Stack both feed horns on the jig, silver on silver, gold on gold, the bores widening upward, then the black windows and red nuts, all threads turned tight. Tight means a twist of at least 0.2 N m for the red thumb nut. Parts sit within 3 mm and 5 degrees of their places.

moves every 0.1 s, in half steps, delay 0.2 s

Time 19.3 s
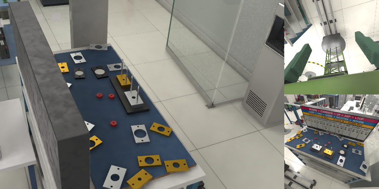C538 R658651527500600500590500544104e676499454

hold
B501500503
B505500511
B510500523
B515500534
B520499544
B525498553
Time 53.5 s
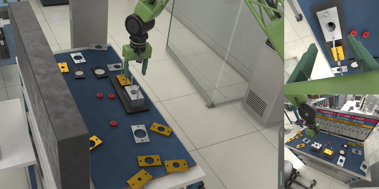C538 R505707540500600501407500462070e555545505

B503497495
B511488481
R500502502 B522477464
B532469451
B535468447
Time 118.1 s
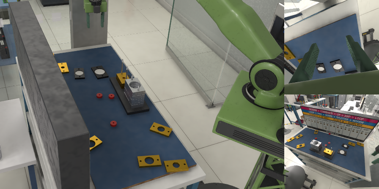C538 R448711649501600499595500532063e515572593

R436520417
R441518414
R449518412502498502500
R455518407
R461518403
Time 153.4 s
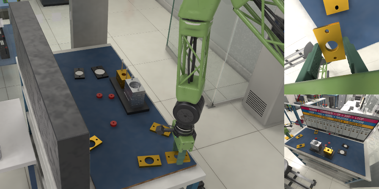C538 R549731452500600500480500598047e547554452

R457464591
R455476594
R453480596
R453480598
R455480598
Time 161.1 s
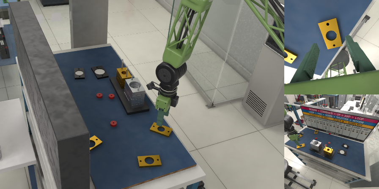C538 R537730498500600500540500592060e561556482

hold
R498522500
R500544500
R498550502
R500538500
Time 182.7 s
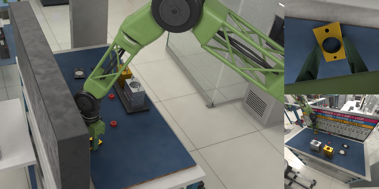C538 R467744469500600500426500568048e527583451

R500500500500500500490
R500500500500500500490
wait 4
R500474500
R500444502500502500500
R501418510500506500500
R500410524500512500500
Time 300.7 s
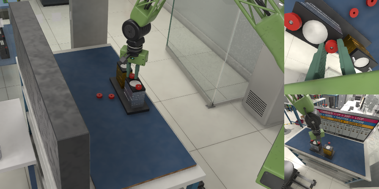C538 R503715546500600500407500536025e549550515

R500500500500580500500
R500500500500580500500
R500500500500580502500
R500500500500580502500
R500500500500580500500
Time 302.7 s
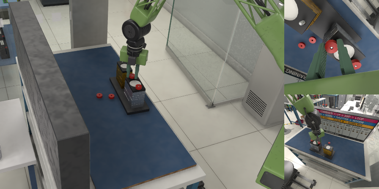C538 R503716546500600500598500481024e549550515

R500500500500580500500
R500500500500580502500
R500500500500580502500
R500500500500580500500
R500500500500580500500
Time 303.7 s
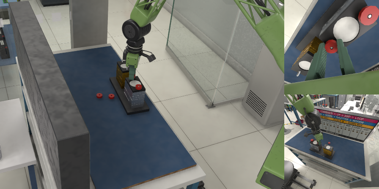C538 R503716546500600500479500402024e549550515

hold
R500500500500494500500
R500500500500466500500
R500500500500436500500
R500500500500422500500
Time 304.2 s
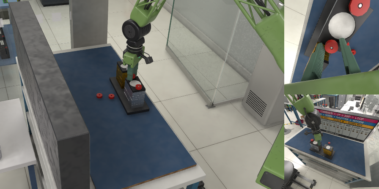C538 R503716546500600500460500408034e549550515

R500500500500420500500
R500500500500420500500
R502500500500420500500
R502500500500420500500
R500498500500420500500
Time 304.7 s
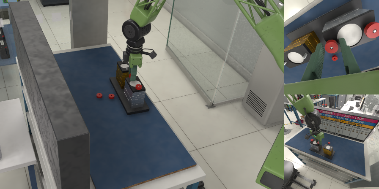C538 R503716546500600500528500404034e549551515

R498498500500422500500
R500500500500422500500
R500502500500420500500
R500500500500420500500
R500500500500420500500
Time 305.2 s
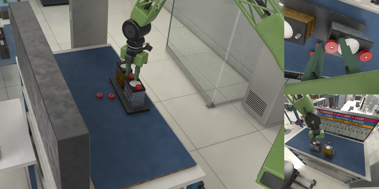C538 R503715546500600500586500450034e549550515

R500500500500420500500
R500500500500420500500
R500500500500420500500
R500500500500420500500
R500500500500420500500
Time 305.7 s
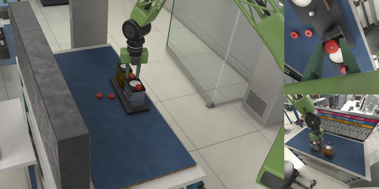C538 R503716546500600500599500516034e549550515

R500500500500420500500
R500500500500420500500
R500500500500422500500
R500500500500422500500
R500500500502420500500
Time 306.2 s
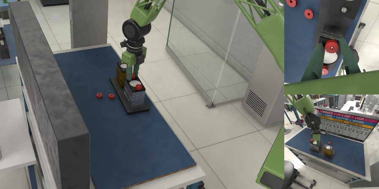C538 R503716546500600500554500584034e549550515

R500500500502420500500
R500500500500420500500
R500500500500420500500
R500500500500420500500
R500500500500420500500
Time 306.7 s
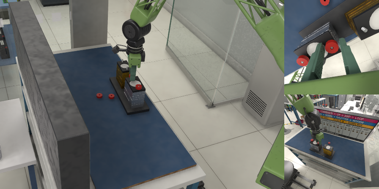C538 R503716546500600500482500598034e549550515

R500500500500420500500
R500500500500422500500
R500500500500422500500
R500500500500420500500
R500500500500420500500
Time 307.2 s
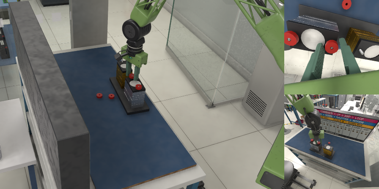C538 R503716546500600500419500559034e549550515

R500500500500420500500
R500500500500420500500
R500500500500420500500
R500500500500420500500
R500500500500420500500
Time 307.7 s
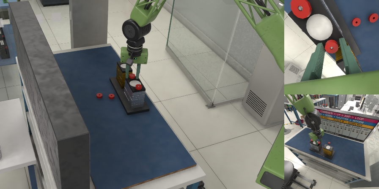C538 R503716546500600500400500495034e549550515

R500500500500426500500
R500500500500454500500
hold
hold
R500500500500500500466
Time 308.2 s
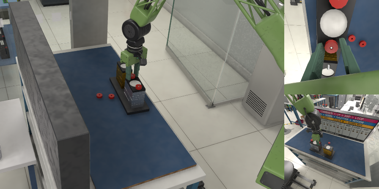C538 R503716546500600500429500430034e549551515

hold
hold
hold
hold
hold
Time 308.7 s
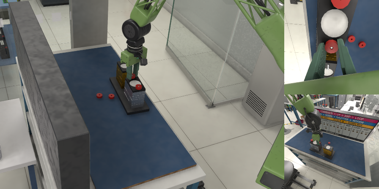C538 R503716546500600500430500429026e549551515

R500500500500534500500
R500500500500568500500
R500500500500580500500
R500500500500580500500
R500500500500580500500
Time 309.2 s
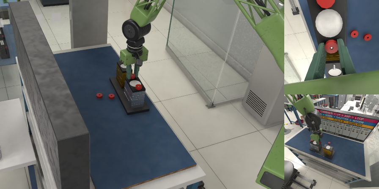C538 R503716546500600500414500449026e549551515

R500500500500580500500
R500500500500580500500
R500500500500580500500
R500500500500580500500
R500500500500580500500
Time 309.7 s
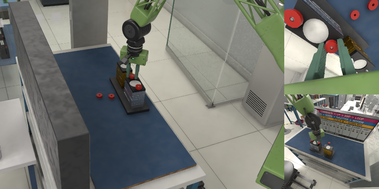C538 R503716547500600500402500522026e549551515

R500500500500580500500
R500500500500580500500
R500500500500580500500
R500500500500580500500
R500500500500578500500
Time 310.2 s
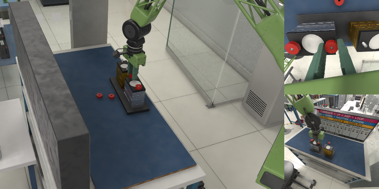C538 R503716546500600500451500587026e549551515

R500500500500578500500
R500500500500580500500
R500500500500580500500
R500500500500580500500
R500500500500580500500
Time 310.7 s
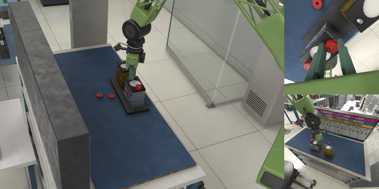C538 R503716546500600500524500597026e549550515

R500500500500580500500
R500500500500580500500
R500500500500580500500
R500500500500580500500
R500500500500580500500
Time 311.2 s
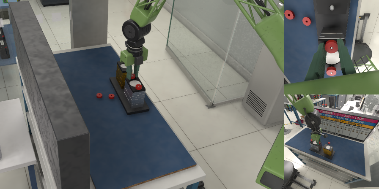C538 R503716546500600500584500554026e549551515

R500500500500580500500
R500500500500580500500
R500500500500580500500
R500500500500580500500
R500500500500580500500
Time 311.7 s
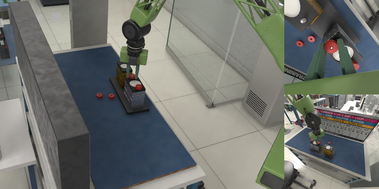C538 R503716546500600500599500489026e549551515

R500500500500580500500
R500500500500580500500
R500500500500580500500
R500500500500580500500
R500500500500580500500
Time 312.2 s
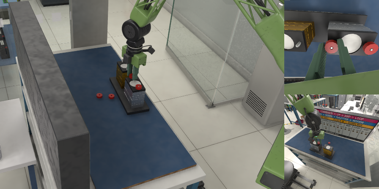C538 R503716546500600500558500419026e548551515

R500500500500580500500
R500500500500580500500
R500500500500580500500
R500500500500574500510
R500500500500546500508
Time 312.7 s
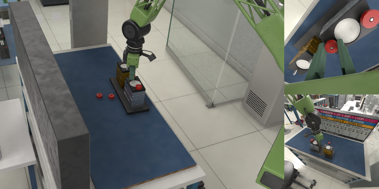C538 R503716546500600500494500400026e548551515

hold
hold
R500500500500494500500
R500500500500466500500
R500500500500436500500
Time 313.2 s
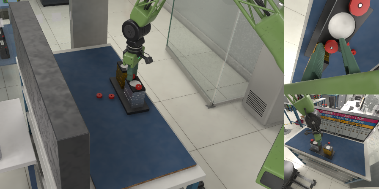C538 R503716546500600500459500409034e548551515

R500500500500422500500
R500500500500420500500
R500500500500420500500
R500500500500420500500
R500500500500420500500
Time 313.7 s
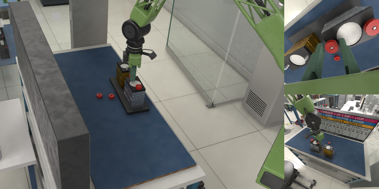C538 R503716546500600500521500402034e548551515

R500500500500420500500
R500500500500422500500
R500500500500422500500
R500500500500420500500
R500500500500420500500
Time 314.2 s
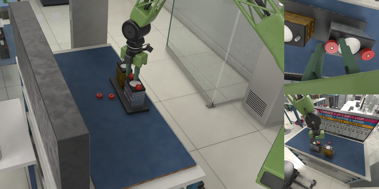C538 R503716546500600500582500443034e548551515

R500500500500420500500
R500498500500420500500
R500498500500420500500
R500500500500420500500
R500502500500420500500
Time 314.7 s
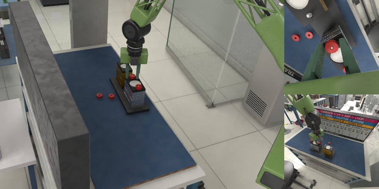C538 R503716546500600500599500516034e549551515

R500500500500420500500
R500500500500422500500
R500500500500422500500
R500500500500420500500
R500500500500420500500
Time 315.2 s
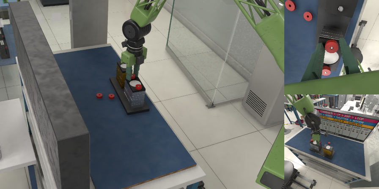C538 R503716546500600500561500579034e549551515

R500500500500420500500
R500500500500420500500
R500500500500420500500
R500500500500420500500
R500500500500420500500
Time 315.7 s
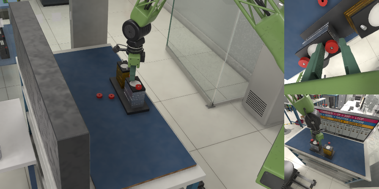C538 R503716546500600500490500599034e549551515

R500500500502420500500
R500500500502420500500
R500500500500420500500
R500500500500422500500
R500500500500422500500
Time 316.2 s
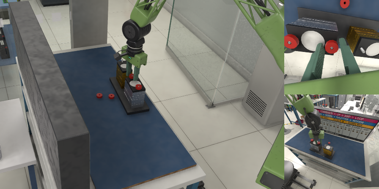C538 R503716546500600500429500570034e549551515

R500500500500420500500
R500500502500420500500
R500500500500420500500
R500500500500420500500
R502500500500420500500
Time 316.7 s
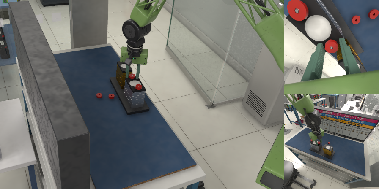C538 R503716547500600500400500495034e549551515

R500500500500420500500
R500500500500426500500
R500500500500454500500
hold
hold
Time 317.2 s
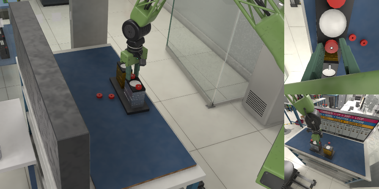C538 R503716546500600500428500431034e549551516

R500500500500500500466
hold
hold
hold
hold
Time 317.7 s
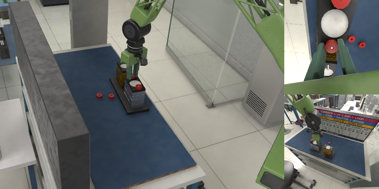C538 R503716546500600500430500429026e549551516

hold
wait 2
R500500500500536500500
R500500500500570500500
R500500500500580500500
R500500500500582500500
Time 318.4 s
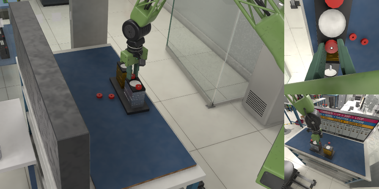C538 R503716546500600500418500443026e549551516

R500500500500582500500
R500500500500582500500
R500500500500582500500
R500500500500582500500
R500500500500582500500
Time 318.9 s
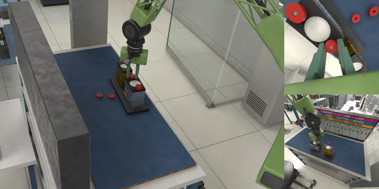C538 R503716546500600500401500516026e549551515

R500500500500582500500
R500500500500582500500
R500500500500582500500
R500500500500582500500
R500500500500582500500
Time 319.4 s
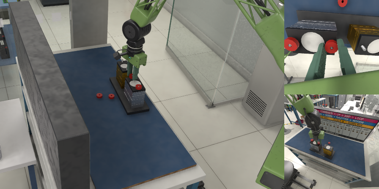C538 R503716546500600500441500581026e549551515

R500500500500582500500
R500500500500584500500
R500500500500584500500
R500500500500582500500
R500500500500582500500
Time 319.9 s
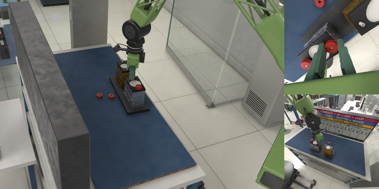C538 R503716546500600500515500599026e549551515

R500500500500582500500
R500500500500582500500
R500500500500582500500
R500500500500584500500
R500500500500584500500
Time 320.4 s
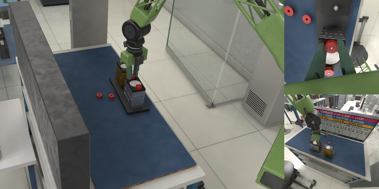C538 R503716546500600500575500567026e548551515

R500500500500582500500
R500500500500582502500
R500500500500584502500
R500500500500584500500
R500500500500582500500
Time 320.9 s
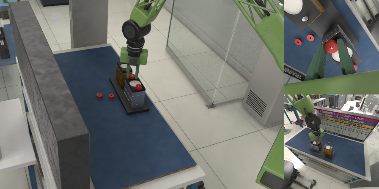C538 R503716546500600500600500495026e548551515

R500500500500582500500
R500500500500584500500
R500500500500584500500
R500500500500584500500
R500500500500584500500
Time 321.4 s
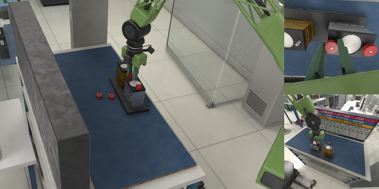C538 R503716546500600500562500421026e548551515

R500500500500582500500
R500498500500580500500
R500500500500560500500
R500500500500530500500
hold
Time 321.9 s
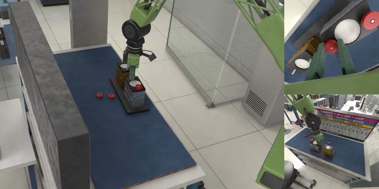C538 R503716546500600500492500400026e548551515

hold
R500500500500530500500
R500500500500554500500
R500500500500540500500
hold
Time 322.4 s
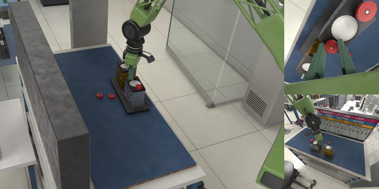C538 R503716546500600500470500405026e548551515

hold
R500500500500500500511
hold
hold
hold
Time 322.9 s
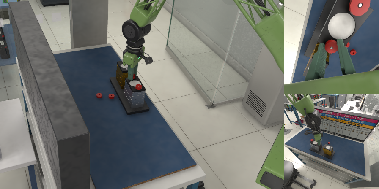C538 R503716546500600500459500409028e548551515

R500496500500498500500
R496476500500496500500
R486458503500488500500
R463468511500468500500
R439494517500450500504
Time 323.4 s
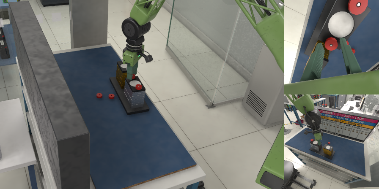C538 R502713547500600500461500408036e549549515

R431518515500442500500
R437524511500440500500
R448528506500440500500
R458532501500440502500
R473532490500440502500
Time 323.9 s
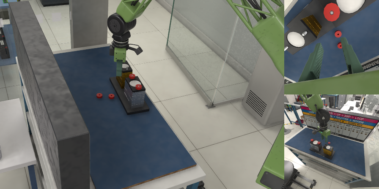C538 R487713550501600500509500400040e544555514

R485532481500440502500
R494548476500440500500
R498562478500446500500
R499560486500462500500
R500548494500480500500
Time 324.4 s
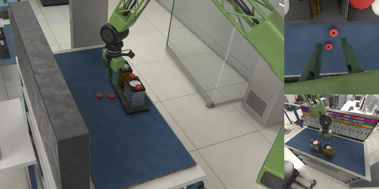C538 R482725546500600500562500421040e537563514

R500526498500492502500
R500510500
R502500500500500500500
hold
R500504500
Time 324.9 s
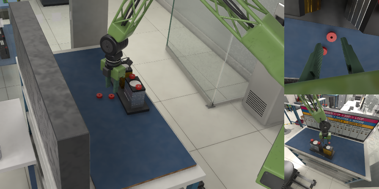C538 R482733545500600500572500431040e532570515

R500522500
R500542500
R498546500
R500536500
R500528500
